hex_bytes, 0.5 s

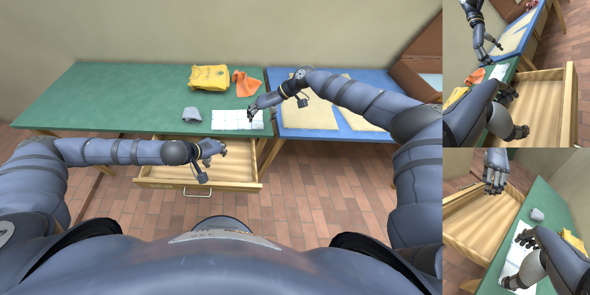R 178 495 458, 0 100 0, -100 0 4, 76, tips 15 1 125, 21 92 126, 4 92 125, -13 93 122, -27 91 109. L -23 535 276, 9 99 10, -77 13 -63, 60, tips 15 -9 124, 21 -84 125, 4 -84 125, -12 -84 122, -27 -87 109. Base. Head 3 58. Camera 1394, 0 85 53, 100 0 0

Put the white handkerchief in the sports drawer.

69899988D7FE8177C634A80080080080080080080080080080080080080080080072F50779770D88DB7F47E8008348008017D38018007CE8008007C68007FF7D27F2800800800800800
